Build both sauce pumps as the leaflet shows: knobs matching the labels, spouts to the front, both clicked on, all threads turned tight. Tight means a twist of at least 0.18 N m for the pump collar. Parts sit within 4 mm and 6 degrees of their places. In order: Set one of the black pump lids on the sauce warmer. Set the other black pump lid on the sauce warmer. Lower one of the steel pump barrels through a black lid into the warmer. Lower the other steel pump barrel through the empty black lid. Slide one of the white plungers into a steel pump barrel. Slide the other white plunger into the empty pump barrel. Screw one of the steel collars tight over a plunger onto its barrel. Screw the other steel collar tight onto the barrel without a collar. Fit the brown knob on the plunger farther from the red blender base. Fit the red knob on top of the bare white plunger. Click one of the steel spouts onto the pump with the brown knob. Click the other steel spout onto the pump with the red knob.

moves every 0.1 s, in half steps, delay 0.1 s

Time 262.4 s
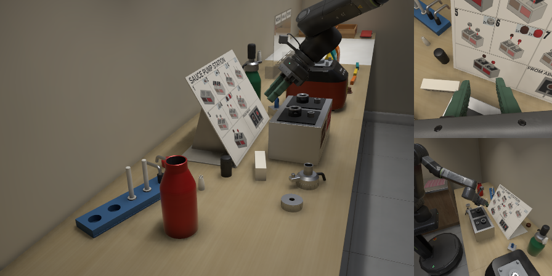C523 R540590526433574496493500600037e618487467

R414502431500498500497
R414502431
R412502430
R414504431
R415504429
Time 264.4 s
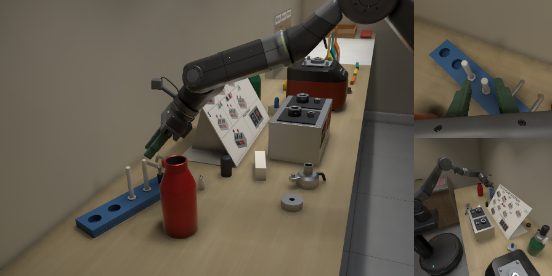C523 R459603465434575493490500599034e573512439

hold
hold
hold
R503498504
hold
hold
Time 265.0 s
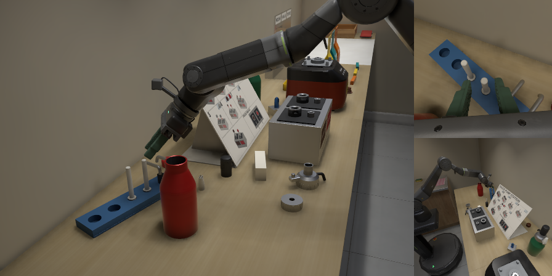C523 R459603466434575493490500599034e573512439

R502500501
hold
R502498501
R500504500
R494518499
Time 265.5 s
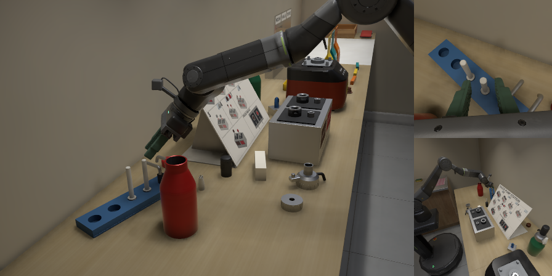C523 R459603466434575493490500599034e573513439

R487534498
R483544498
R485544499
R489532499
R496518500
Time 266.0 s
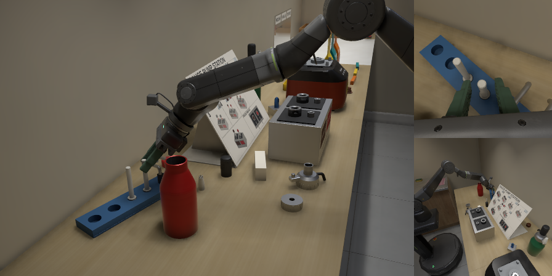C523 R455613466434575493490500599034e568519440

hold
hold
R503498499501500503466
hold
R501498498500500500500
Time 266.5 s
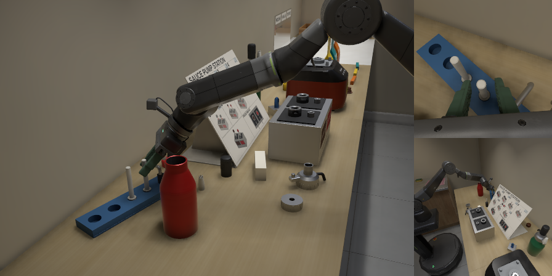C523 R455615465433574493490500599034e567521440

hold
R502498501
hold
hold
hold
hold
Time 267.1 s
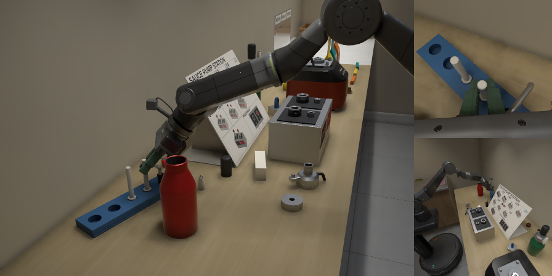C523 R454615465434574493490500599010e567521440

hold
R503482499
R507464499
R524452501
R546450502
R572448504
R589450506
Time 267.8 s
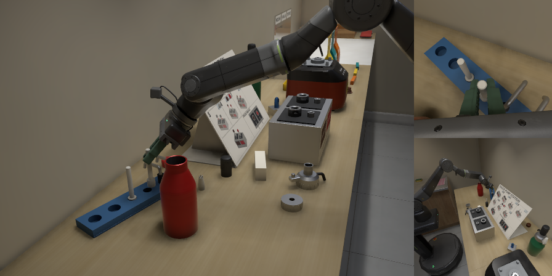C523 R459606466433574493490500599010e572513439

R598454510
R598456513
R599460520
R598462528
R596464536
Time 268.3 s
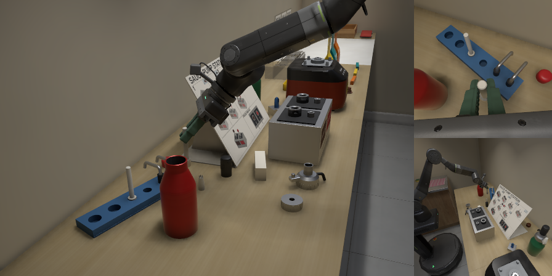C523 R484594469433574494490500599010e590494440

R596466541
R595470547
R592472552
R591474556
R590476558
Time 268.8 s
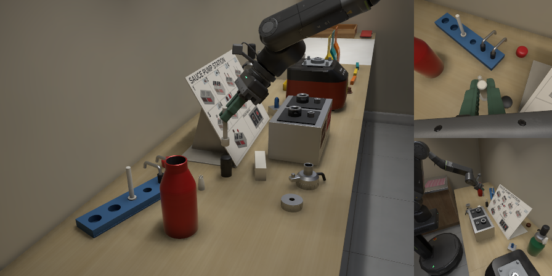C523 R509586480433574493490500599010e608483444

R588476557
R588476557
R588476557
R590474558
R588474557
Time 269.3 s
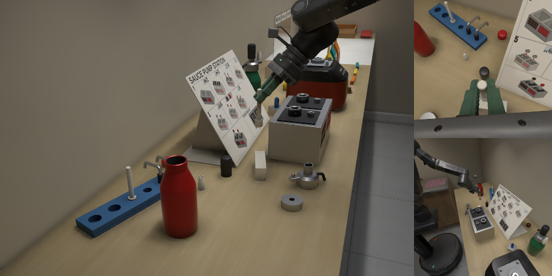C523 R532580496433574493490500599010e623477448

R588476557
R586476560
R581476562
R563480567
R542488568
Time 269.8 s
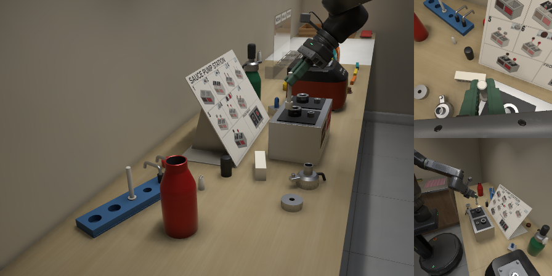C523 R555573512433574493490500599010e634475451

R520506550
R505520525
R498516508
R500506500
hold
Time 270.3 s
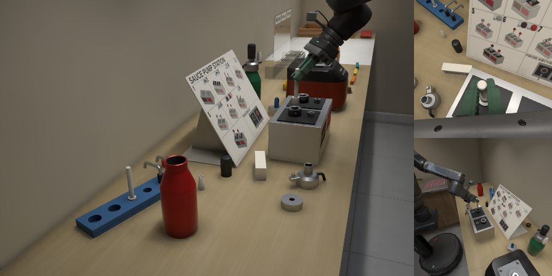C523 R560575524434574493490500599010e634477458

hold
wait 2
R500498496
R499498493
hold
hold
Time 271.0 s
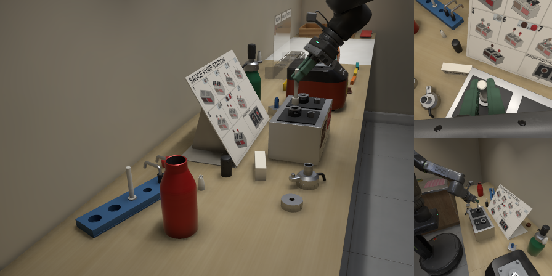C523 R560575523434574493490500599010e634477458

hold
R500508500500498500500
R500518500
R500524500
R501526498
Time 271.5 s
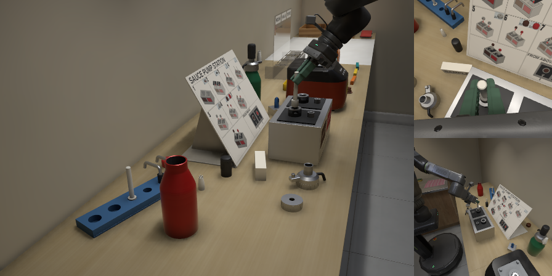C523 R560578523434574492489500599010e633478459

R503534499
R501546498
R499548497501500498500
R499540497
R499534497
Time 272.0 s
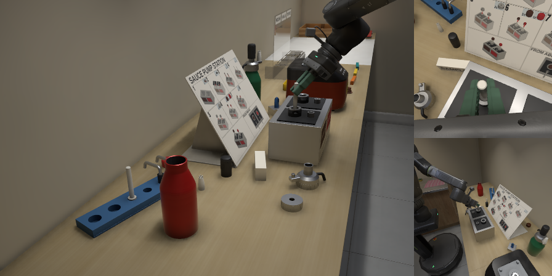C523 R560587523433574493489499599010e630481464

R496532498
R495530497
R492528498
hold
R493524496
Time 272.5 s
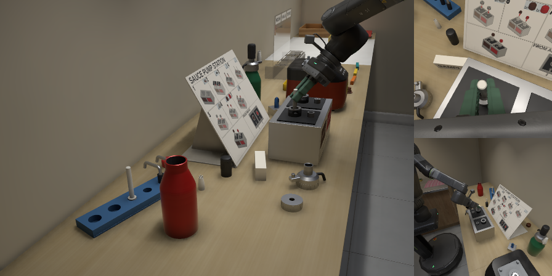C523 R560590523433574493489500599010e628482466

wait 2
R498510499
R501500498500500500520
R501498498
R501496498
hold
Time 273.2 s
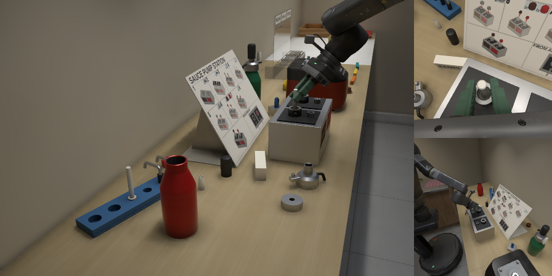C523 R560590523433574493489500599030e629482466

hold
hold
R508484497
R513466497
R513446495
R504440488
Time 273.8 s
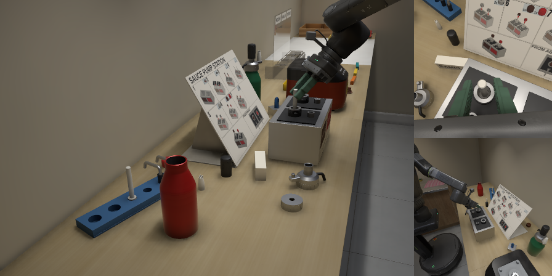C523 R561587524433574493489500599030e631480464

R470452470
R432470448
R411486440
R409492441
R409498441500498500500
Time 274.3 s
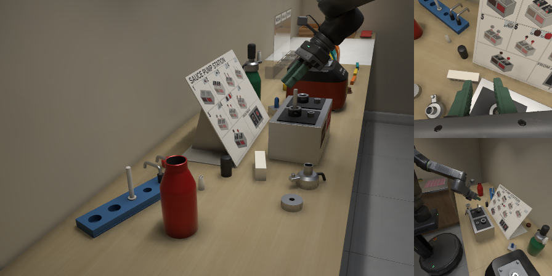C523 R550576515433574493489500599030e630477455

R409498441
R408498443
R408500443
R408498443
R410498442
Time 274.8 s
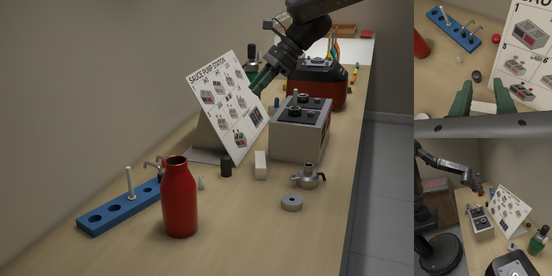C523 R523576498434575492488500599030e617480449

R410498442
R410498442
R409500444500498500500
R409502444
R409508444
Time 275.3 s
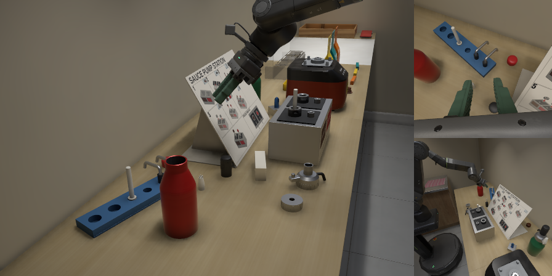C523 R500576485434575492487500599030e606484445

R410512442
R412520443
R415528447
R417536448
R420544449499498502500
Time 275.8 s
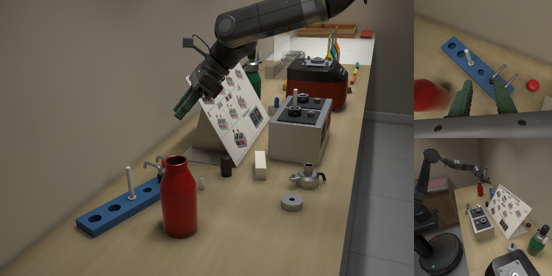C523 R474582469434575492487500599030e587497439

R425550454
R431552459
R441554466
R452554472
R468546484
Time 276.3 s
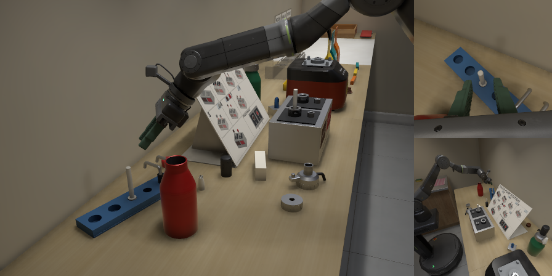C523 R456595458434575491486500599030e574510435

R481534493
R494516499
hold
R504498502
hold
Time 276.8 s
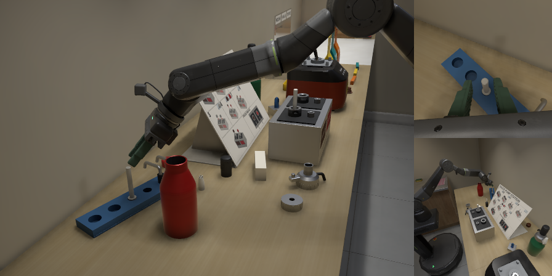C523 R451603456434575491486500599030e569517435

hold
hold
hold
R503498504
hold
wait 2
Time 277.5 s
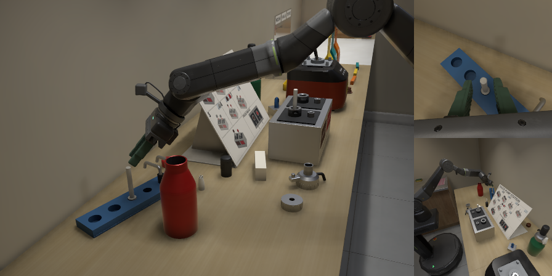C523 R451603456434575491486500599030e569517435

R498512499
R492528498
R486542497
R483544498
R487536498
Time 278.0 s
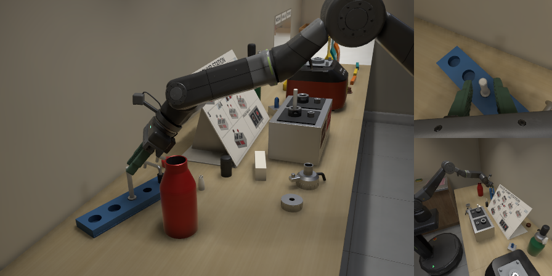C523 R448610456434575491486500599030e566521435

R492524498
R496510498
hold
hold
R502498501502500501470
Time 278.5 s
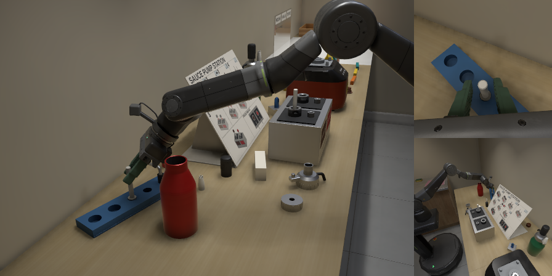C523 R446615456434575491486500599030e563527435

hold
hold
hold
hold
hold
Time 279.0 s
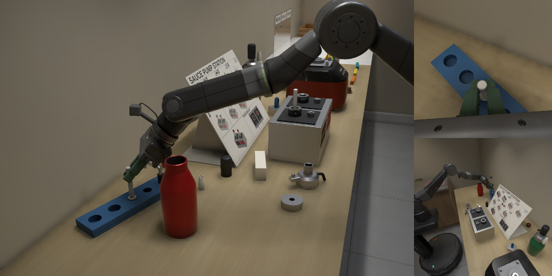C523 R446615456434574491486499599010e563527435

hold
hold
R502482501
R505464503
R518450513
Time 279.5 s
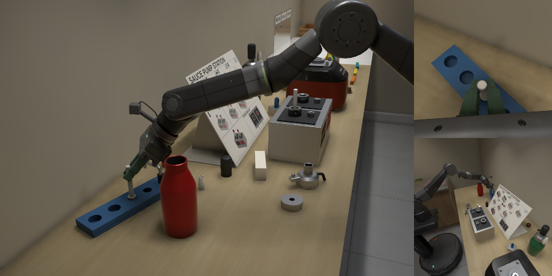C523 R446613456434574491486499599010e564526435

R537444525
R554440540498502499500
R566440551
R573442556
R574444557500500500500
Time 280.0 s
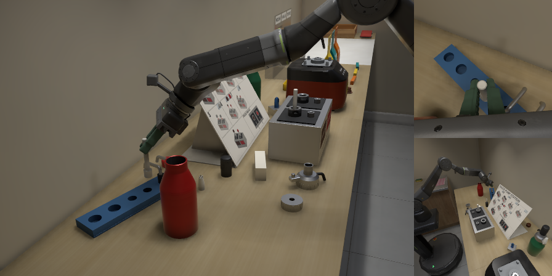C523 R458598465434574492487500599010e573512438

R576448558500502500500
R578452559
R580456560
R582462560
R583468563500502500500
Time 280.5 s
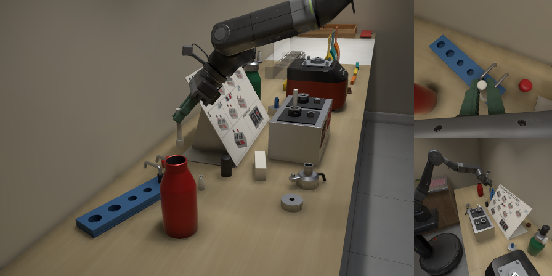C523 R479586481433574492488500599010e588497445

R584474564
R584480564501502498500
R586484565
R586486565
R586486565500502500500
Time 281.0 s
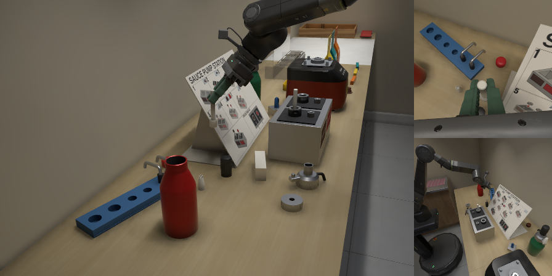C523 R501580499434574493490500599010e602489452

R587490563
R587488563
R584488564500502500500
R584488564
R586490565
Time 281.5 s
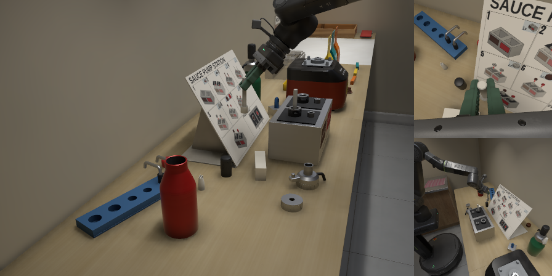C523 R524577516433574494491500600010e614484458

R586488565
R587488563501502498500
R585488562
R584488564500502500500
R584488564500502500500
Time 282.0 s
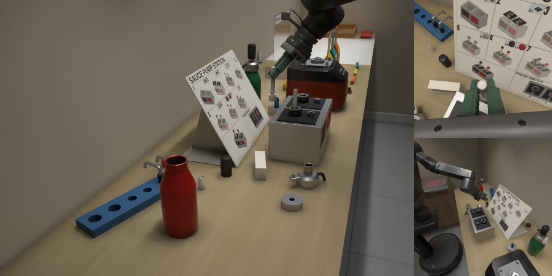C523 R549574536434575495492500600010e626483466

R587490563
R585488562
R580488560500502500500
R572490553
R548506533
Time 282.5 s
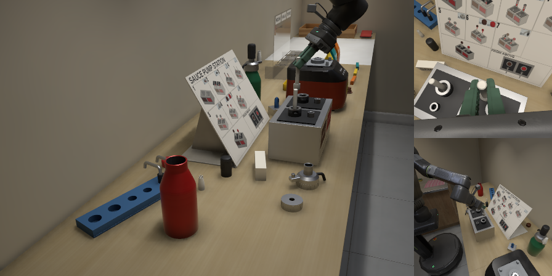C523 R570572552433575496494500600010e634485475

R522520513
R504518500
hold
hold
hold
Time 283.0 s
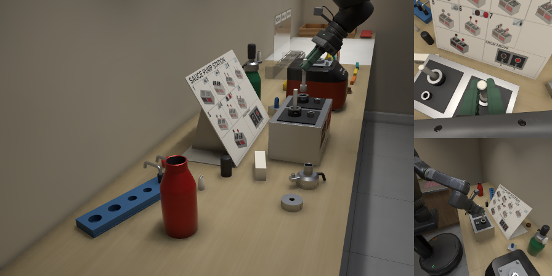C523 R573575554434575496494500600010e634486477

R501498498
hold
R500498496
hold
R500498496
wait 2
R502508496
R502518496503502499500
R501524498
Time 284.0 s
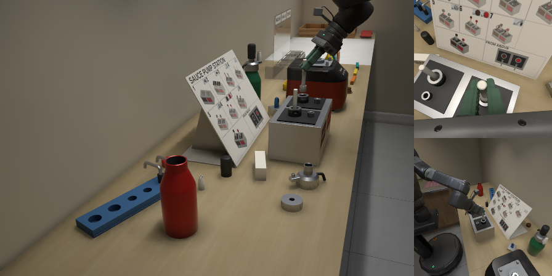C523 R573576554434575496494500600010e634486477

R500526496
R502536496
R501548498
R500552500
R499544497
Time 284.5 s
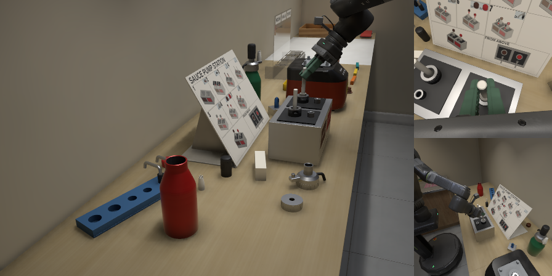C523 R573583554433574497495499600010e633488479

R499538497
R497534496
R495534497
R492532498
hold
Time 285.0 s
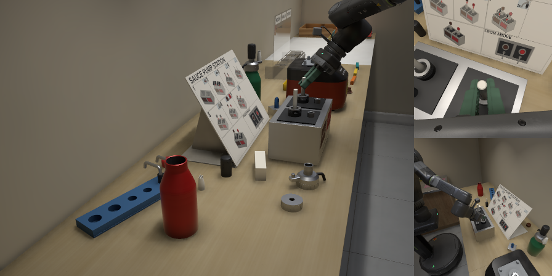C523 R573590554433575497495499600010e632491483

R493524496
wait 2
R498512499
R501500498500500500520
R501498498
hold
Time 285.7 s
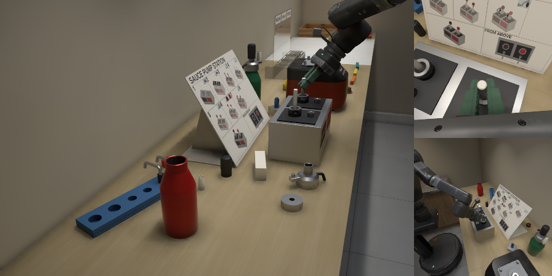C523 R573590554433574497495499600010e632490482

hold
hold
hold
hold
hold
R502494496
